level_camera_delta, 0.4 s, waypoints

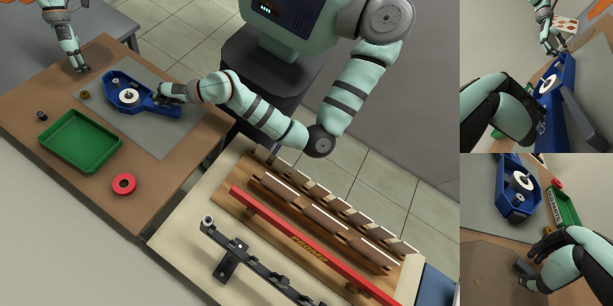R -369 606 569, 1 100 0, 32 0 -95, 25, tips 12 21 104, 20 57 105, 5 58 105. L -115 593 438, -43 90 2, 90 43 -5, 0, tips 18 -37 67, 14 -43 105, 5 -37 62. Base. Camera 1483, 12 89 44, 99 -14 0

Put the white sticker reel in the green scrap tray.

R499497501500547500498t500500500i500500500m500499500 L499512499500500498500t500500501i501503498m500500501 B500500500
